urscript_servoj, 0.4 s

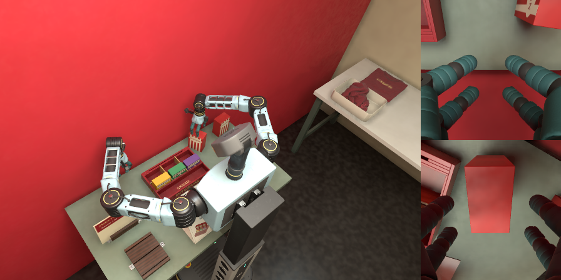R joints 92 43 -105 83 -87 78 -77, 540 -237 170, -1 0 -100, 43 -90 0, 72, tips 19 -43 131, 19 45 131, -19 45 131, -19 -45 131. L joints 77 44 -81 79 -99 88 124, 551 260 176, 0 0 -100, 1 100 0, 26, tips 19 21 131, 19 -21 131, -19 -20 131, -19 21 131. Torso joints 818. Base. Camera -325 562 1548, 43 -45 -78, -64 -76 9
servoj([1.6094, 0.7473, -1.8250, 1.4418, -1.5111, 1.3537, -1.3357]) # right
rq_move(92) # right
set_thumb([0.019, -0.043, 0.131]) # right
set_index([0.019, 0.045, 0.131]) # right
set_middle([-0.019, 0.045, 0.131]) # right
set_ring([-0.019, -0.045, 0.131]) # right
servoj([1.3402, 0.7755, -1.4058, 1.3831, -1.7321, 1.5403, 2.1617]) # left
rq_move(196) # left
set_thumb([0.019, 0.021, 0.131]) # left
set_index([0.019, -0.021, 0.131]) # left
set_middle([-0.019, -0.020, 0.131]) # left
set_ring([-0.019, 0.021, 0.131]) # left
set_torso([0.818])
set_base([0.000, 0.000, 0.0000])

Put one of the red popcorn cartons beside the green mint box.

servoj([1.5070, 0.7162, -1.8531, 1.3942, -1.5658, 1.2421, -1.3349]) # right
rq_move(123) # right
set_thumb([0.019, -0.038, 0.131]) # right
set_index([0.019, 0.038, 0.131]) # right
set_middle([-0.019, 0.037, 0.131]) # right
set_ring([-0.019, -0.039, 0.131]) # right
servoj([1.3401, 0.7764, -1.4058, 1.3844, -1.7320, 1.5403, 2.1622]) # left
set_index([0.019, -0.020, 0.131]) # left
set_middle([-0.019, -0.021, 0.131]) # left
set_base([0.000, 0.000, -0.0002])
